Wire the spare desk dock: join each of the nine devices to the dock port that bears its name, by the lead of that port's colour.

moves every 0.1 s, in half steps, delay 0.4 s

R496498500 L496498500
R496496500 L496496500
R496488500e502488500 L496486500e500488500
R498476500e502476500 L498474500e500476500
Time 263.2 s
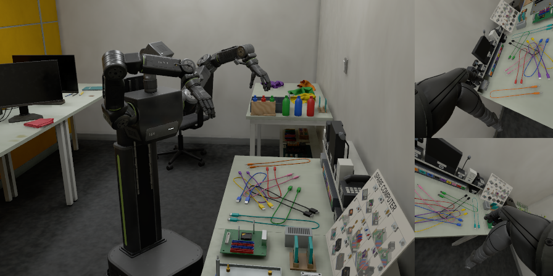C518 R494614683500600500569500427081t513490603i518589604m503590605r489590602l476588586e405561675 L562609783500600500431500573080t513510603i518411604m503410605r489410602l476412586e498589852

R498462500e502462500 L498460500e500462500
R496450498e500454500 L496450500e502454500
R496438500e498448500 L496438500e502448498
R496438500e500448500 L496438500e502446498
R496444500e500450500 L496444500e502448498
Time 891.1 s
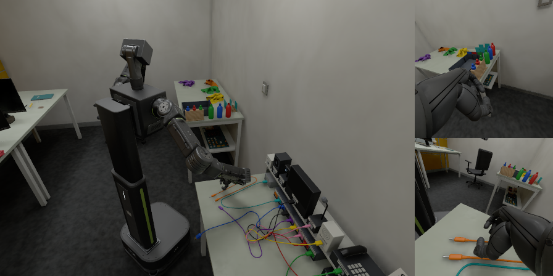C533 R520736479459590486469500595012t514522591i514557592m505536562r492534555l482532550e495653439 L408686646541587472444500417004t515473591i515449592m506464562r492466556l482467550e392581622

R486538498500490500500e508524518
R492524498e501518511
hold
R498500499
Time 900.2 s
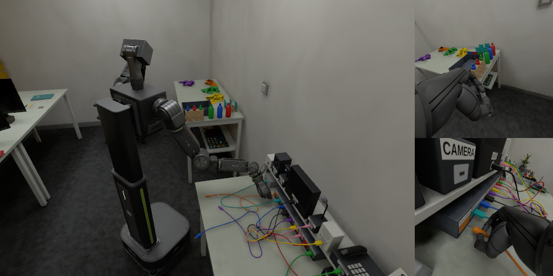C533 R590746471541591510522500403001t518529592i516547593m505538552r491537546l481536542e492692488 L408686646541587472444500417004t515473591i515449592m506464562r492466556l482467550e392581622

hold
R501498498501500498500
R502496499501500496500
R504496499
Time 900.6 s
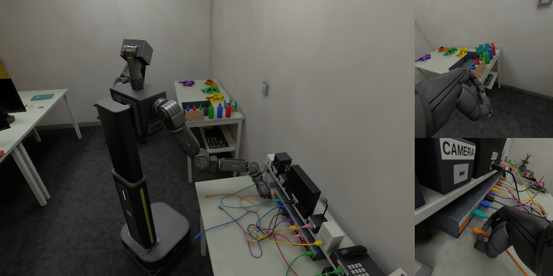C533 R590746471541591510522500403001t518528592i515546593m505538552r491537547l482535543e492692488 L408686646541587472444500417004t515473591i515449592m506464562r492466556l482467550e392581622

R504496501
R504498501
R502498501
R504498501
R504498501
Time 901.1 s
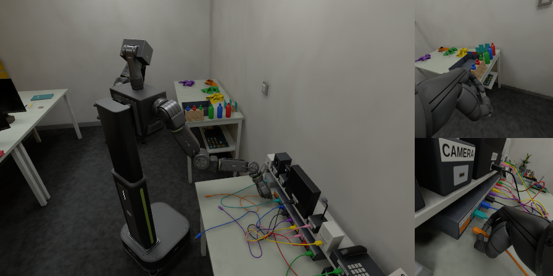C533 R591746471542590510522500403001t518528592i515546593m505538552r491537547l482535543e492692488 L408686646541587472444500417004t515473591i515449592m506464562r492466556l482467550e392581622

R506498502
R506498502
hold
Rt500516491i503485490
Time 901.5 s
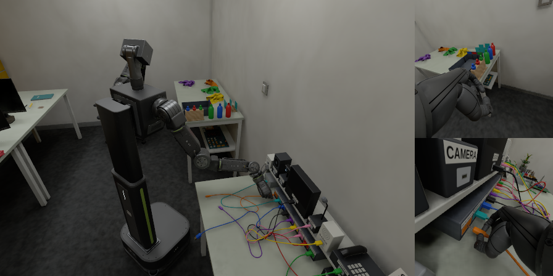C533 R592746471542590510522500403001t518528592i515546593m505538552r491537547l482535543e493691488 L408686646541587472444500417004t515473591i515449592m506464562r492466556l482467550e392581622

Rt501518489i504483488
Rt502521486i505481485
Rt502523484i505479483
Rt503527479i507476478
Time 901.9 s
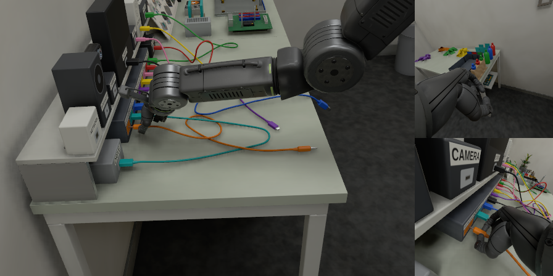C535 R453627442457590499498500600001t517528592i515547593m505538552r491537547l482535543e545572404 L597567232465587536572500570004t515473591i515449592m506464562r492466556l482467550e618462252

R498500502500504502500t503529477i507474476
R494500502500506504500i507474475
R490498502500506504500
R486498501502506502500t504528476
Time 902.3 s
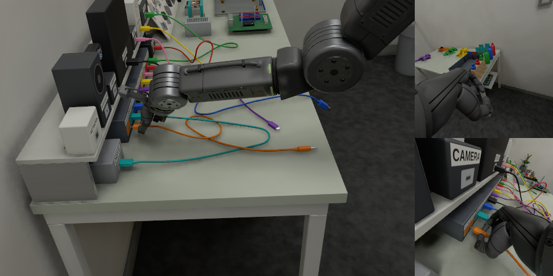C535 R453627442457590499498500600001t517528591i515547593m505538552r491537547l482535543e545572404 L597567232466587536572500570004t515473591i515449592m506464562r492466556l482467550e618462252

R482498499
R482498499
hold
Rt506526479i508472473
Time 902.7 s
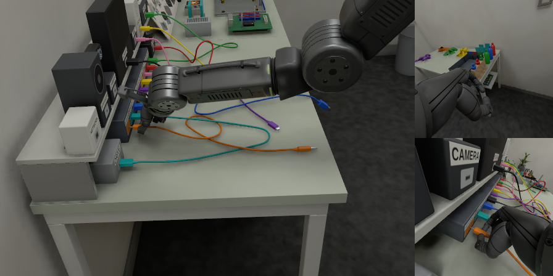C535 R452627442455589501502500600001t516529592i515547593m505538552r491537547l482535543e543571403 L597567232465587536572500570004t515473591i515449592m506464562r492466556l482467550e618462252

R490496500
hold
hold
R490496498500506504500
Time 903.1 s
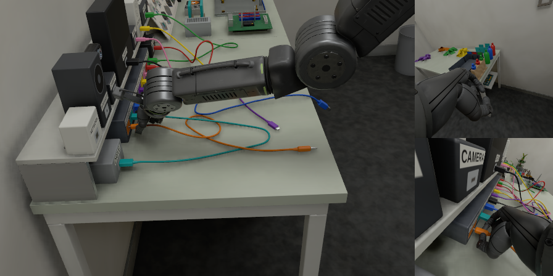C535 R451628442455590502503499600000t514531590i515549593m505538552r491537547l482535543e541569403 L597567232465587536572500569004t515473591i515449592m506464562r492466556l482467550e618462252

R490496496500510504500
R488496495500508504500
R486496495500504502500t507524482
hold
R488494497500500502500
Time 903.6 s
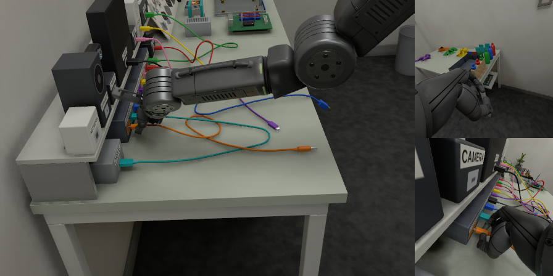C535 R450628442455589503507500600000t514532590i515549593m505538552r491537547l482535543e540569402 L597567232465587536572500569004t515473591i515449592m506464562r492466556l482467550e618462252

Rt506524481
hold
hold
hold
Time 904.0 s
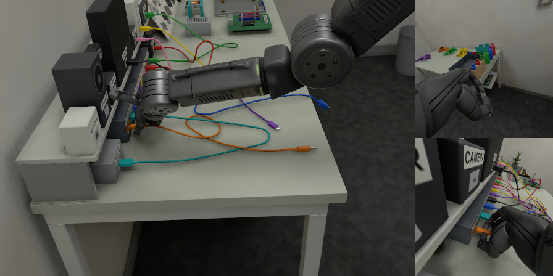C535 R450628441454589504509500600000t514533589i515550593m505538552r491537547l482535543e539568402 L597567232465587536572500569004t515473591i515449592m506464562r492466556l482467550e618462252

R486496497500500502500
R484496497500502504500
R484496495
R484496497500500504500
R486496497
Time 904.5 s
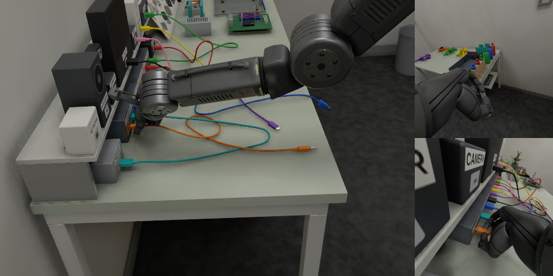C535 R450627441454589504509500600000t512534589i515551593m505538552r491537547l482535543e539568401 L597567232465587536572500570004t515473591i515449592m506464562r492466556l482467550e618462252

hold
hold
hold
R496496498t508522482i508471475
